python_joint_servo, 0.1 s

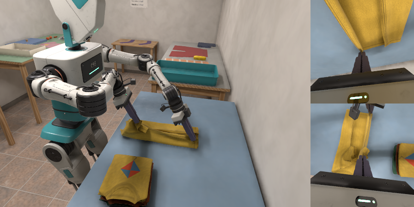R joints 96 27 -97 134 64 -87 106, 381 -52 120, 44 8 -89, 7 -100 -6, 3. L joints 88 -2 -104 54 70 -57 -124, 675 -44 60, 52 -9 -85, 18 98 0, 2. Torso joints 355. Base. Camera 639 -863 691, -17 86 -49, 98 21 3
right.servo_j([1.668, 0.469, -1.687, 2.339, 1.120, -1.523, 1.850])
right.gripper.move(0.003)
left.servo_j([1.529, -0.035, -1.810, 0.942, 1.215, -0.994, -2.163])
left.gripper.move(0.002)
torso.move(0.355)
base.move(0.000, 0.000, 0.000)

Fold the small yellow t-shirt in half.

right.servo_j([1.646, 0.474, -1.710, 2.344, 1.057, -1.451, 1.735])
right.gripper.move(0.000)
left.servo_j([1.527, -0.015, -1.812, 0.960, 1.210, -0.990, -2.162])
left.gripper.move(0.000)
